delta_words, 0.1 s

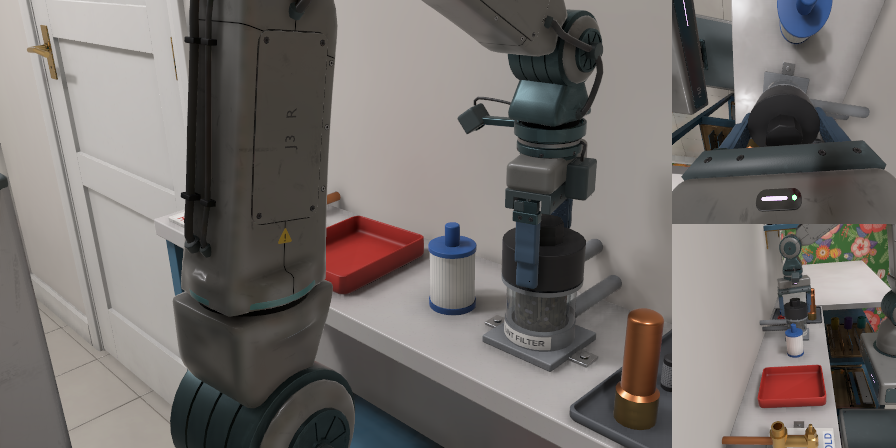R 203 345 716, 0 100 0, 57 0 82, 85. Camera 449, -2 38 93, 100 6 0

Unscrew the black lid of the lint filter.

R left 1 up 1 away 1 ccw 25 close 10
